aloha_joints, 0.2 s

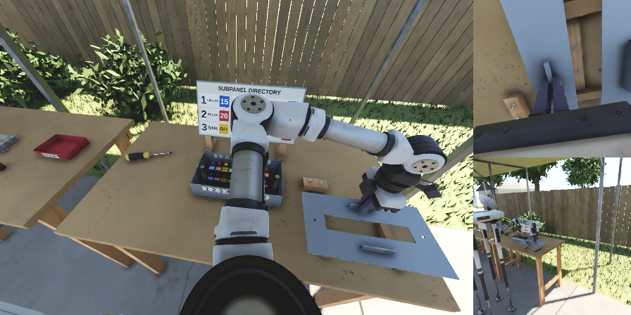R joints -13 105 92 112 77 82 -9, 573 -318 104, 0 0 -100, -100 -1 0, 6. Torso joints 642. Base. Head 10 46. Camera 249 14 585, 69 12 -72, 18 -98 0
[-0.224, 1.837, 1.604, 1.951, 1.339, 1.439, -0.151, 0.05, 0.642, 0.000, 0.000, 0.000, 0.180, 0.799]

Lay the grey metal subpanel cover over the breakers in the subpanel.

[-0.327, 1.868, 1.536, 1.975, 1.281, 1.481, -0.086, 0.00, 0.642, 0.000, 0.000, 0.000, 0.179, 0.799]
